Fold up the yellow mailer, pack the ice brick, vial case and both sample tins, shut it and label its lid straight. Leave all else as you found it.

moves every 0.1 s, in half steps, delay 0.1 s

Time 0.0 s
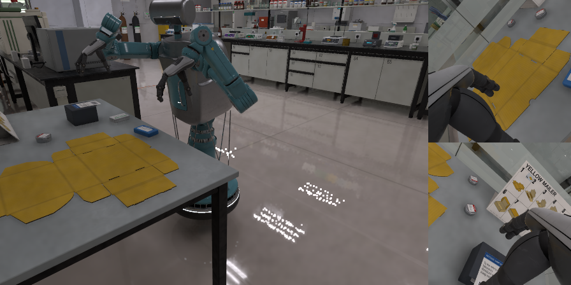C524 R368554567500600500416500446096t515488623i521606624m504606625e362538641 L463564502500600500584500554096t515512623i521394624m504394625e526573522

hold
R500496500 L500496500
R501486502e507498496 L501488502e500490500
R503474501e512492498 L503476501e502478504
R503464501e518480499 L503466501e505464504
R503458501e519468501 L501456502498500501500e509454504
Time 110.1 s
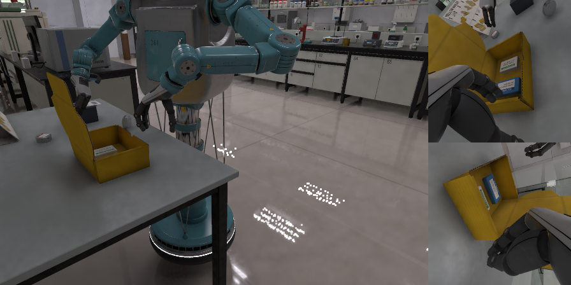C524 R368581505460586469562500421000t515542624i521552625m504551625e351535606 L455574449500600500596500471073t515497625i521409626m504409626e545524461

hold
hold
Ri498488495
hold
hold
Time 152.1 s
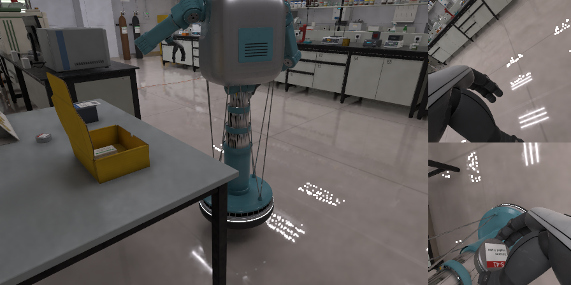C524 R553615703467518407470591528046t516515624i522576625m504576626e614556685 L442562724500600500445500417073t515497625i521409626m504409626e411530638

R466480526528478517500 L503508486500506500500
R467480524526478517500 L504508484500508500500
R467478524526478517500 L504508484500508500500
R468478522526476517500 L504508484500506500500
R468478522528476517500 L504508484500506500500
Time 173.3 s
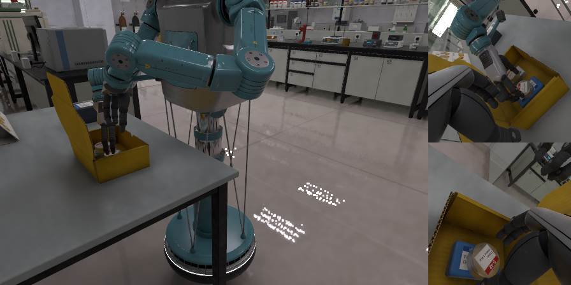C524 R414590462498600498527498404073t515503624i521590625m504590626e405554556 L430563430488599496556504417047t515484625i521422626m504422625e515530418

R459410588491442511500e433460564 L426436485490558518500
R434412572491440511500 L431440486490554518500
R409414546491440511500 L454458490492536512500
R391420526491442511500 L481482494496516505500
R384424509491446508500
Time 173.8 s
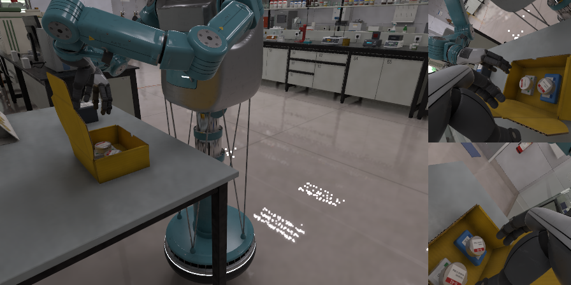C524 R400566480491598485571495430073t515503624i521590625m504590626e387542569 L412547427472596499511502401047t515484625i521422626m504422625e490518419

R384430501491450508500
R389438495491454508500 L500500500499498502500
R397446491492460509500
R430464493496474507500
R471484497499490504500
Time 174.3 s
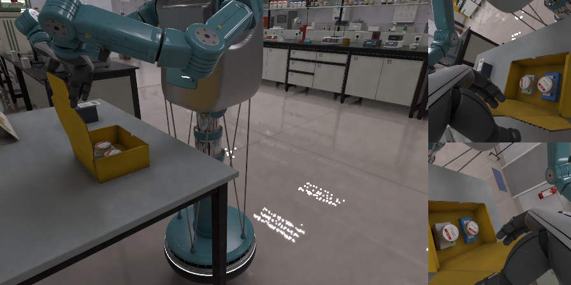C524 R371549480494596472595497468073t515503624i521590625m504590626e377524558 L412546426471596499509501400047t515484625i521422626m504422625e490518419

hold
L500500500
hold
hold
hold
L498500499
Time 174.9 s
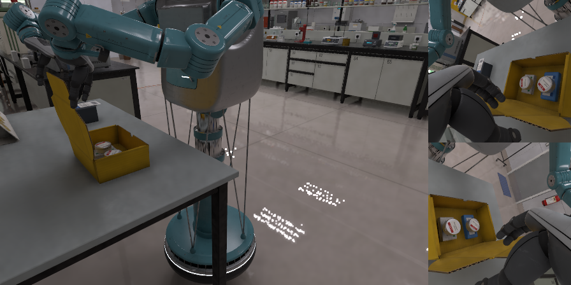C524 R367546479493596472596498472073t515503624i521590625m504590626e376521556 L412546426471596499509501400047t515484625i521422626m504422625e490518419

hold
hold
hold
R500524500t500504500i500496500m500496500 L500524500
R499548502t500510500i500490500m500491500 L500548500
R499560502t500512500i500488500m500488500 L502560501
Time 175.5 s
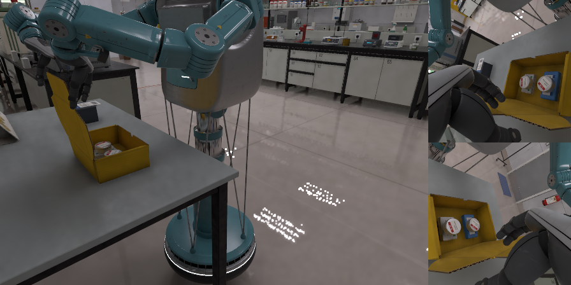C524 R367548479493596472596498472071t515504624i521590625m504590626e376521556 L412548426471596499509501400047t515484625i521422626m504422625e490518420

R500558500t500507500i500496500m500498499 L500558503
R503552500498502499500t499500500i500499500m500499500 L502554501502496501500
R502546501497508497500t500502500i500498500m500497500 L500546500503490503500
R500526500494524495500t500510499i499492499m500494499 L500526500506476505500
R501506498489538491500t500501500i500498500m500498500 L500506503511462509500
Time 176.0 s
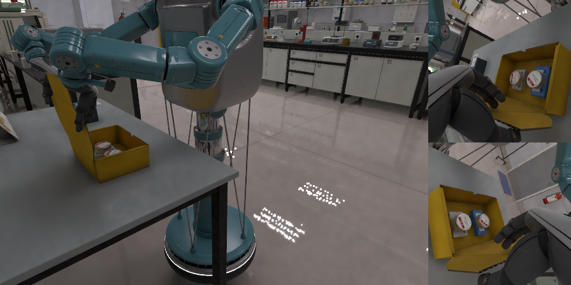C524 R368563479494596471595497470053t515513624i521580625m504581625e379528558 L412563426470595499513503401047t515484625i521422626m504422625e492525422

R506494502488544490500t500503500i500498500m500499500 L503494505512456510500
R510494506488542490500t500498500i500502500 L506494508512458510500
R510494506488540492500t501499500i500501500m500499500 L508494509512460510500e561522496
R512494505488540492500 L509494511512460510500
R513494506488540490500t503499500 L508496512512460510500m500502500
